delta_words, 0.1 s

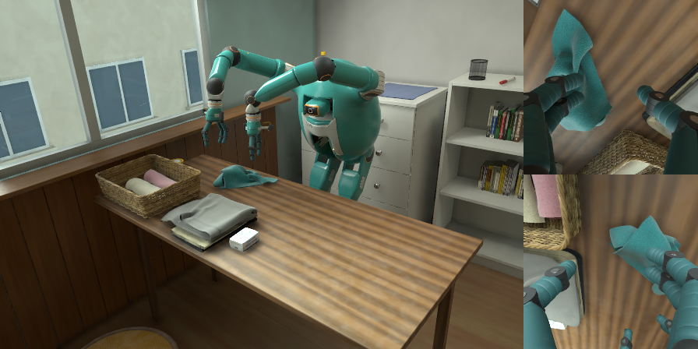R -240 590 1733, -11 99 -13, 60 17 78, 77, tips 0 -47 145, 12 46 147, -12 46 147. L -69 637 1671, -4 100 -8, -16 -9 -98, 59, tips 0 38 145, 12 -38 146, -12 -38 147. Base. Camera 1557, -2 40 92, 100 6 0

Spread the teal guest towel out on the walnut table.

R right 0 open 1t500500500i500500500m500500500 L right 15 down 17 away 13 tipaway 1 ccw 8 open 1t500501500i500500500m500500500 B500500500
